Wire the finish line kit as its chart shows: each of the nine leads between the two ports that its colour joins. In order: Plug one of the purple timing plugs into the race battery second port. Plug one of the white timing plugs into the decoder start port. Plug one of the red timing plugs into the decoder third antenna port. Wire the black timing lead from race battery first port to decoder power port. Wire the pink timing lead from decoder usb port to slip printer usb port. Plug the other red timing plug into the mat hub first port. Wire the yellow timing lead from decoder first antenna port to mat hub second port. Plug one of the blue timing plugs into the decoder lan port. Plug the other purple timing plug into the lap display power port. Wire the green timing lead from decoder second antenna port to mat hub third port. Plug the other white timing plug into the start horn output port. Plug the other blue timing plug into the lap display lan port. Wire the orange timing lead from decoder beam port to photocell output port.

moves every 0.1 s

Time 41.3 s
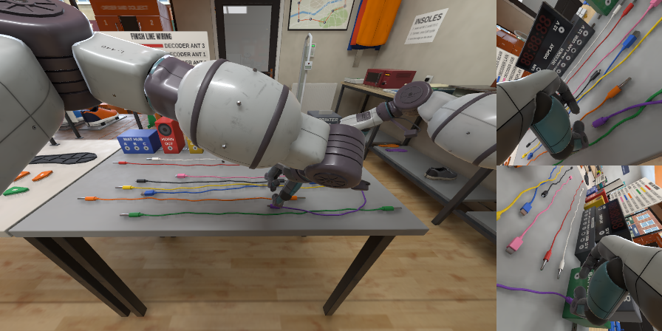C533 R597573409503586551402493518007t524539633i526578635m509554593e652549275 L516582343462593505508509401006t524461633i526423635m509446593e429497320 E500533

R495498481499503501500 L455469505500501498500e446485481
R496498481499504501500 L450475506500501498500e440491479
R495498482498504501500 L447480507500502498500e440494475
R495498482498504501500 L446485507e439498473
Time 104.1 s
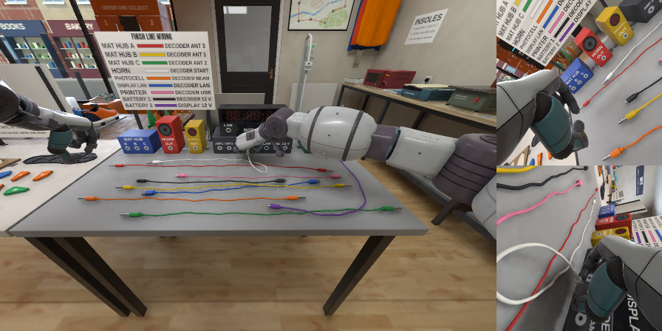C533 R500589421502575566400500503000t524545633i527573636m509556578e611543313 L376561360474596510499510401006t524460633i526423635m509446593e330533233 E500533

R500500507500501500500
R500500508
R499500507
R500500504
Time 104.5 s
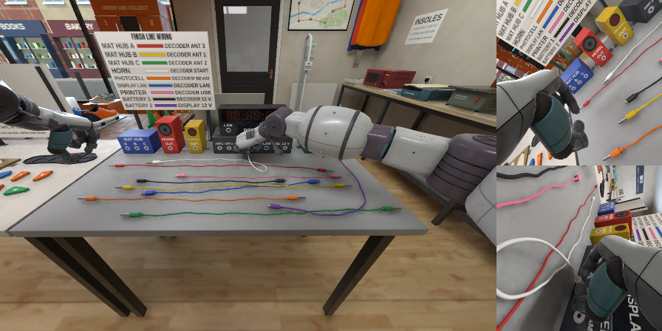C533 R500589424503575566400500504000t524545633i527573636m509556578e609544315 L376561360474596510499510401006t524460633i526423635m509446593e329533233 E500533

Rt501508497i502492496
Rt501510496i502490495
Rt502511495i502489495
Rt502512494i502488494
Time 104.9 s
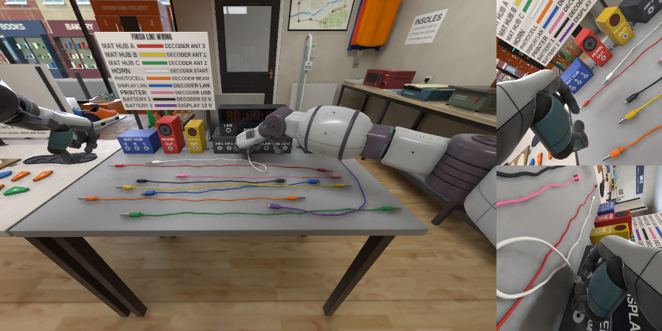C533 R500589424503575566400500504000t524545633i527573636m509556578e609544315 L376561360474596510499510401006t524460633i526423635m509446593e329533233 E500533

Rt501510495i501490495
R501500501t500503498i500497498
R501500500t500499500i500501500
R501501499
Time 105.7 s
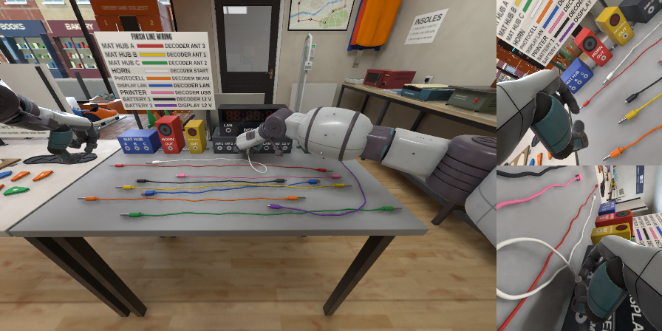C533 R501590423503575566400500504003t524542633i527575636m509556578e609544314 L376561360474596510499510401006t524460633i526423635m509446593e329533233 E500533

R500501500t500497500i500502500
Rt500499500m500499504
Rt501503501i500498500m500499515
Rt500505501i500495500
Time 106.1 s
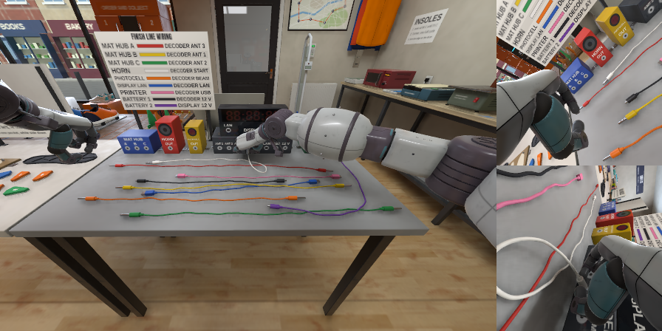C533 R501591423503575566400500504004t524541633i527577636m509554584e609545314 L376561360474596510499510401006t524460633i526423635m509446593e329533233 E500533

Rt500505500i500495500m500500509
Rt500499499i500499499
Rt501505496i501494496m500500498
R500501500t502512493i503488493m500499496
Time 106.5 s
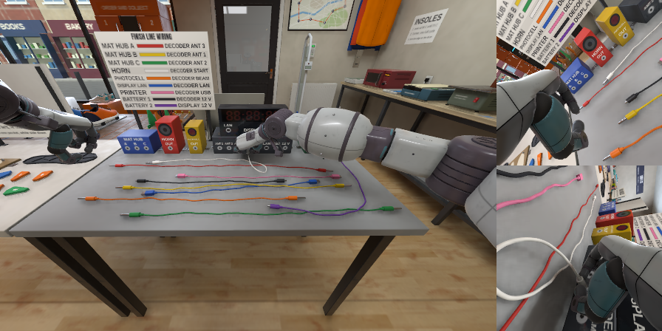C533 R501591423503575566400500504001t524543633i527574635m509554593e609545314 L376561360474596510499510401006t524460633i526423635m509446593e329533233 E500533

Rt502517492i503484492
Rm500500496
R500499501m500500496
Rm500500496
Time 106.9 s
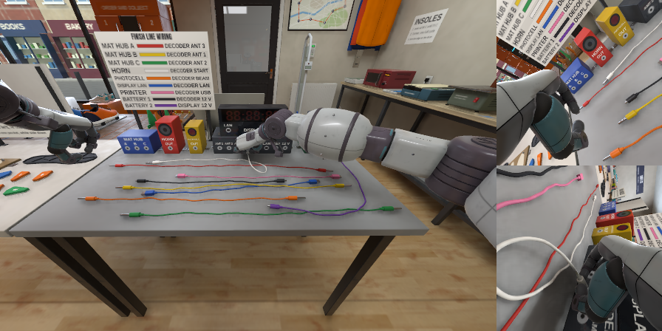C533 R501591423503575566400500504000t524545632i527573635m509554587e609545314 L376561360474596510499510401006t524460633i526423635m509446593e329533233 E500533

Ri503484491m500500496
R500499502m500500496
R500499504
R500500505t503516492m500500497
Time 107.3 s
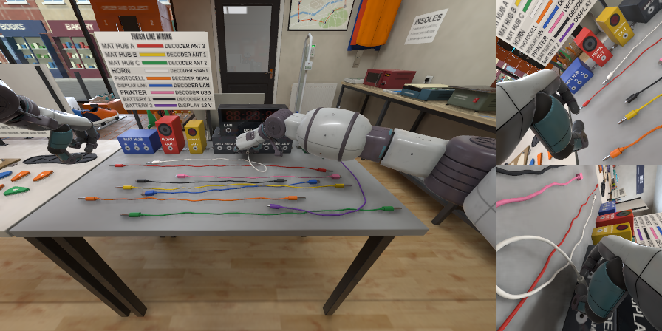C533 R500591424503575566400501504000t524545632i527573635m509554582e609545315 L376561360474596510499510401006t524460633i526423635m509446593e329533233 E500533

R500500507
R501500508m500501498
R501500508
R501500508m500502498
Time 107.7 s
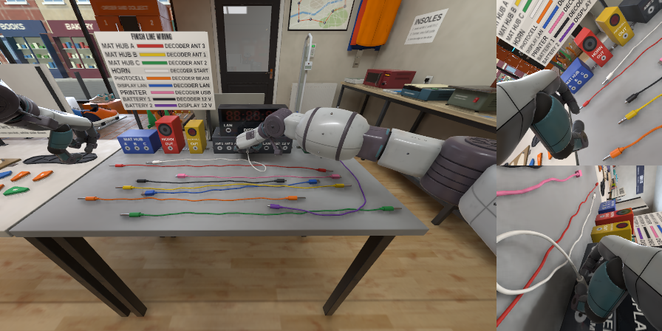C533 R500591426503575566400500503000t525545632i527573635m509555580e607545315 L376561360474596510499510401006t524460633i526423635m509446593e329533233 E500533

R501500510
R501500511
R501500512e494497503
R501500510
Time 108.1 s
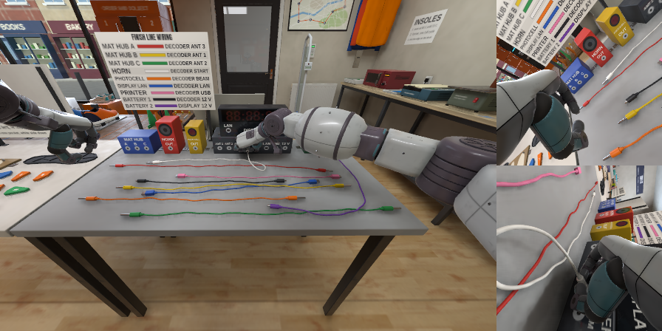C533 R500591428502575566400500503000t526545632i527572635m509556578e606545316 L376561360474596510499510401006t524460633i526423635m509446593e329533233 E500533

hold
R501500501
R501500499
R501500498
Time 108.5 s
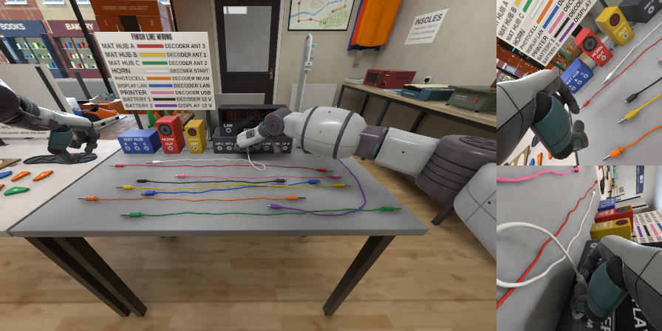C533 R501591429503575566400500503000t525545632i527573635m509556578e606545316 L376561360474596510499510401006t524460633i526423635m509446593e329533233 E500533

R500500499
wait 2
Rt501508497i501492496
Rt500499500i500499500
Ri500501500
hold
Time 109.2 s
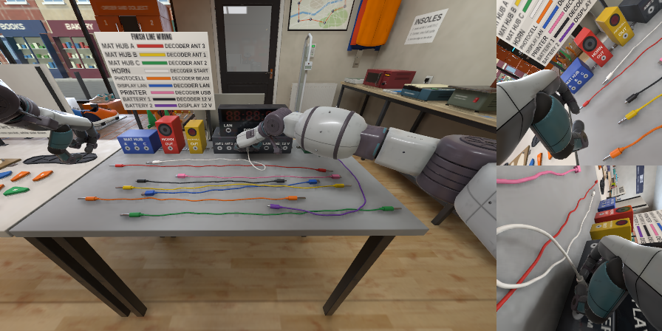C533 R500591428503575566400500504002t524543633i527574636m509556578e606545316 L376561360474596510499510401006t524460633i526423635m509446593e329533233 E500533

Rt500500499i500501499
Rt500499500
Rt500497500i500502500
Ri500502500
hold
Rm500499506
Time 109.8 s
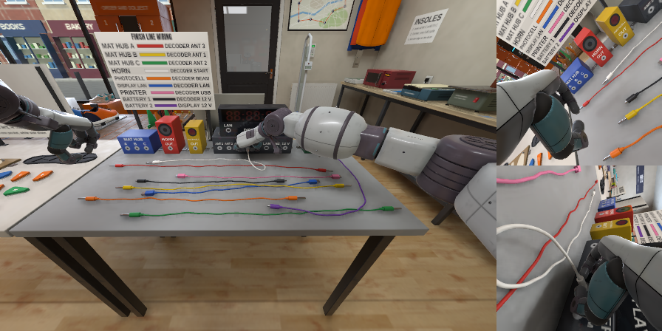C533 R501591428503575566400500504006t524540632i527577635m509556579e606545316 L376561360474596510499510401006t524460633i526423635m509446593e329533233 E500533

Rt500499501m500499507
R500499500m500500507
R500496499m500500507
R500491497m500500506
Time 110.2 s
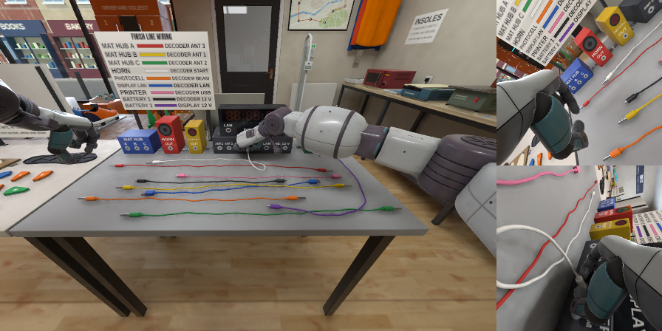C533 R500590428503575566400500504006t524539633i527577635m509555589e606545316 L376561360474596510499510401006t524460633i526423635m509446593e329533233 E500533

R500487495499500500500m500499505
R500484495m500499503
R500483494497502501500
R500483494495503503500m500500501e501488500
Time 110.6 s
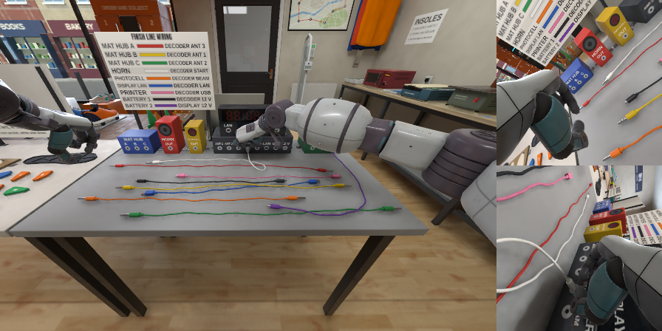C533 R500583425503577564400499505006t524539633i527577635m509554592e607542316 L376561360474596510499510401006t524460633i526423635m509446593e329533233 E500533

R500483494494504503500
R500483494494505503500
R500484493493505504500
R500483492493504504500
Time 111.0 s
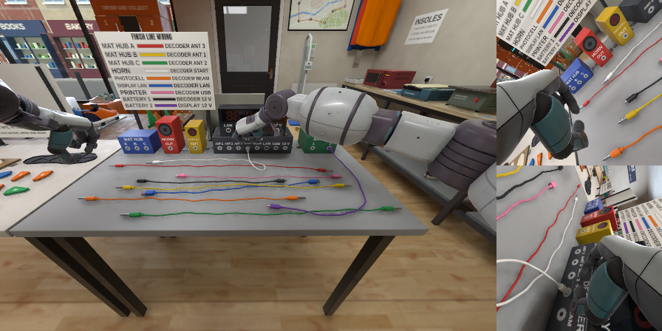C533 R500576422503583556401495512006t524539633i527577635m509554593e608537315 L376561360474596510499510401006t524460633i526423635m509446593e329533233 E500533

R500487494494503503500
R500494497
R500499500499501500500
hold
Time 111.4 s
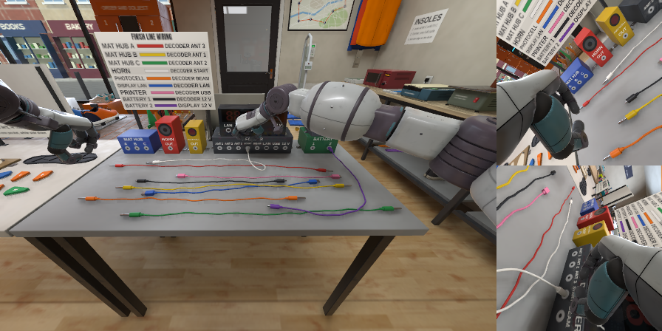C533 R500574421502585553401494515006t524539633i527577635m509554593e608536315 L376561360474596510499510401006t524460633i526423635m509446593e329533233 E500533

hold
R500509502492500500500
R500519504485499500500
R499528505483498500500e477511511
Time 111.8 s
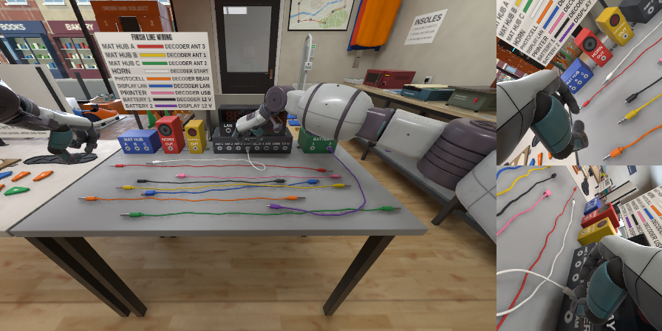C533 R500579422502591541401495515006t524539633i527577635m509554593e604538317 L376561360474596510499510401006t524460633i526423635m509446593e329533233 E500533

R500532505485499500500e479512509
R500529502491500500500e488513505
R500523500e495513502
R500513499500500500500e500507500
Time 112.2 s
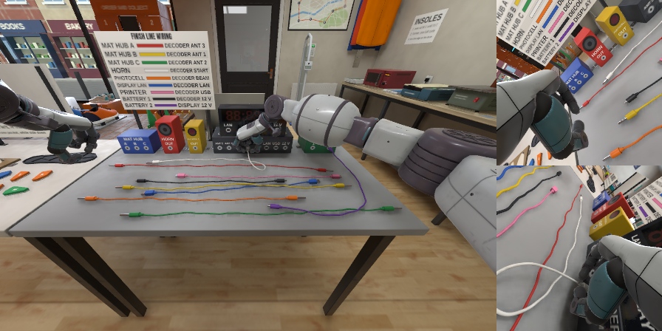C533 R500591422501595530401497514006t524539633i527577635m509554593e598543320 L376561360474596510499510401006t524460633i526423635m509446593e329533233 E500533

R500504500
hold
hold
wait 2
R500500501t500503500i500497500
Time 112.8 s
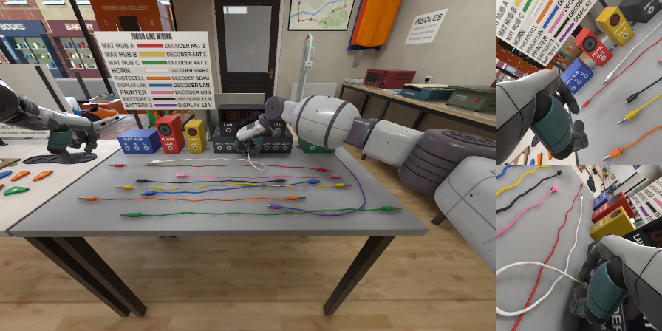C533 R500591422501595531401497514006t524539633i527577635m509554593e598543320 L376561360474596510499510401006t524460633i526423635m509446593e329533233 E500533

Rt500505500i500495500
hold
Rt500504500i501495500
R500500501t500503500i501495500
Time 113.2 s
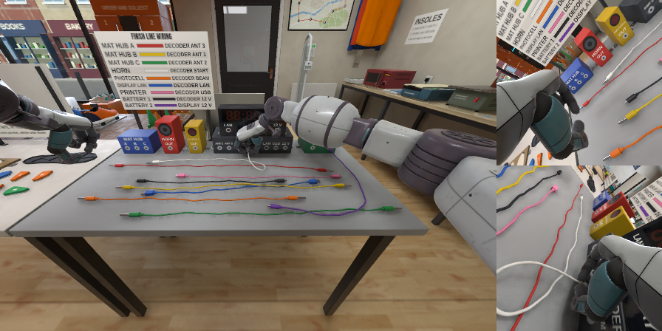C533 R500591422501595531401497514000t524545633i527571635m509554593e598543320 L376561360474596510499510401006t524460633i526423635m509446593e329533233 E500533

Rt500503500i501495500
R500501502t500503500i499500500
R501501503t501506497i501494497m500500499
R501501504t501512493i502488493m500500496
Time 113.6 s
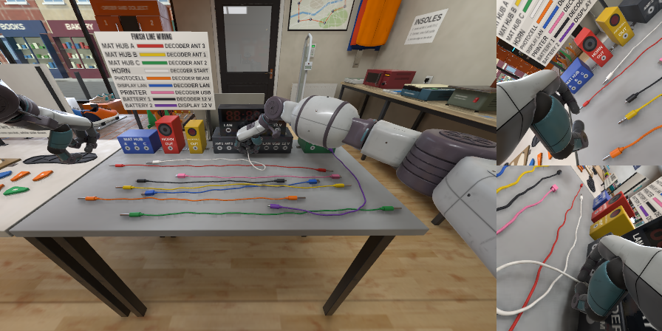C533 R500591423501595531401497514000t525547633i527569635m509554592e598544320 L376561360474596510499510401006t524460633i526423635m509446593e329533233 E500533

R500501505t502517490i503483490
R500500506m500500496
R501500506m500500496
R500500506m500500496
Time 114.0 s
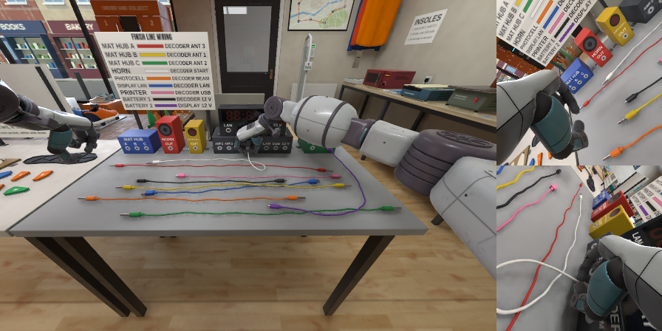C533 R500591424501595530401497514000t527547633i530567634m509554586e597544321 L376561360474596510499510401006t524460633i526423635m509446593e329533233 E500533

R500500507i501485491m500500496
R500501508
R501501509m500500496
hold
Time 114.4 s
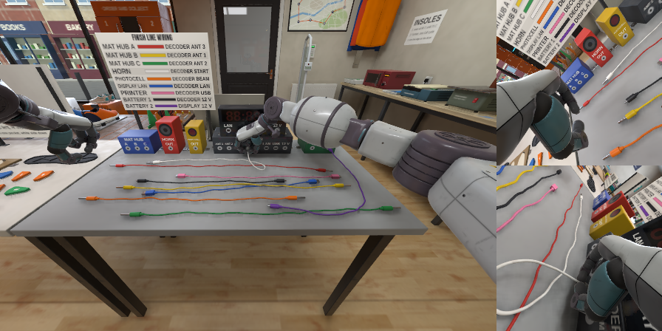C533 R500591424501595530401497514000t526546633i528566634m509554582e596544321 L376560360474596510499510401006t524460633i526423635m509446593e329533234 E500533

R502500510m500500497
Rm500501498
hold
R501500507
R502500504
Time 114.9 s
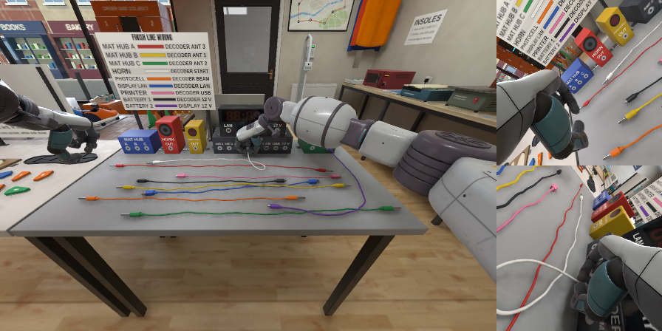C533 R500591424501595531401497514000t526546633i528566634m509555579e596545321 L376561360474596510499510401006t524460633i526423635m509446593e329533233 E500533

R501500503
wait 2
R501500503
R501500501t500512494i501491494m500500502
R501499501t499503498i500501499m500499508
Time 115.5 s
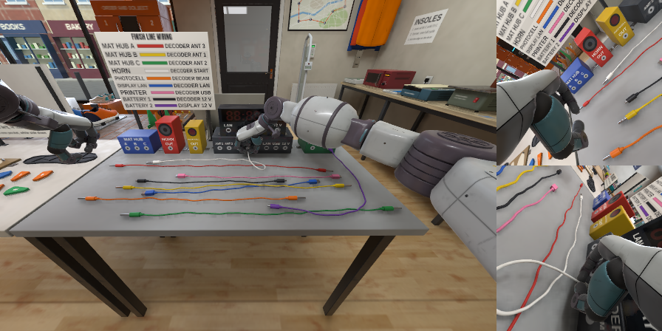C533 R500591423501595531401497514000t525546633i528567634m509555580e597544320 L376561360474596510499510401006t524460633i526423635m509446593e329533233 E500533

R501498501t499496501i499508501m500499511
R501494500t499495501i499508501
R500489499t499497501i499505502m500500506
R500483499502501500500t500496500i499506501e505488498
